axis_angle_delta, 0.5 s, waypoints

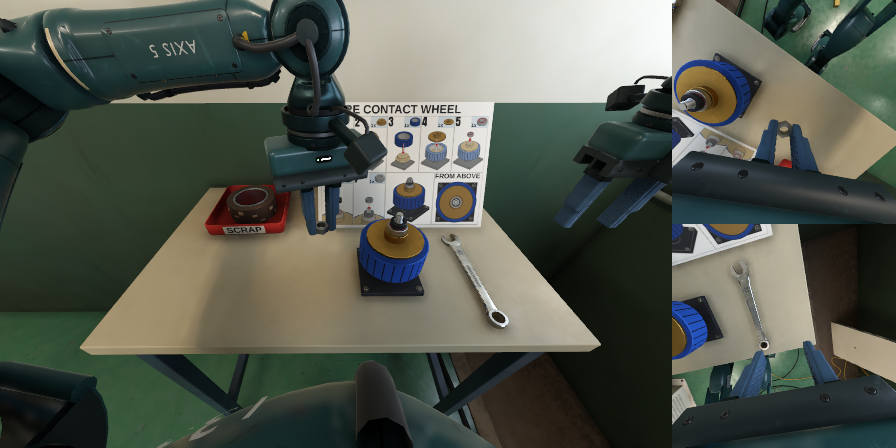R 407 -304 190, 0 0 -100, 14 -99 0, 53. L 357 69 178, 0 1 -100, -47 88 1, 18. Base. Head 8 40. Camera 113 12 385, 76 11 -64, 14 -99 0

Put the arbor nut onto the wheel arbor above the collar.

right position: 0.0 0.0 0.0; rotation: 0.61 0.76 -0.22 0.1
left position: 1.3 -2.3 0.5; rotation: 0.00 -0.01 1.00 40.1; gripper: 1.3
base: 0.0 0.0 0.0
